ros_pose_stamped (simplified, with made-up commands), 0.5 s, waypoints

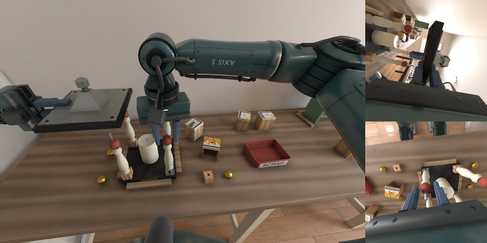R 392 -1 178, 0 1 -100, -11 99 1, 37. L 464 245 249, -1 -100 -1, 0 -1 100, 16. Base. Head -7 39. Camera 115 -10 457, 77 -9 -63, -12 -99 0
right_pose: {position: {x: 0.3920, y: -0.0013, z: 0.1777}, orientation: {x: -0.055, y: 0.998, z: 0.003, w: 0.001}}
right_gripper: {position: 0.0369}
left_pose: {position: {x: 0.4636, y: 0.2455, z: 0.2490}, orientation: {x: 0.710, y: -0.002, z: -0.004, w: 0.704}}
left_gripper: {position: 0.0158}
base: {forward: 0.0000, left: 0.0000, turn_left: 0.000}
head: {pan: -0.122, tilt: 0.680}

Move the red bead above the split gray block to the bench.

right_pose: {position: {x: 0.3920, y: -0.0014, z: 0.1777}, orientation: {x: -0.055, y: 0.999, z: 0.003, w: -0.001}}
right_gripper: {position: 0.0176}
left_pose: {position: {x: 0.4634, y: 0.2454, z: 0.2497}, orientation: {x: 0.708, y: -0.002, z: -0.004, w: 0.707}}
left_gripper: {position: 0.0116}
base: {forward: 0.0000, left: -0.0001, turn_left: 0.000}
head: {pan: -0.120, tilt: 0.680}
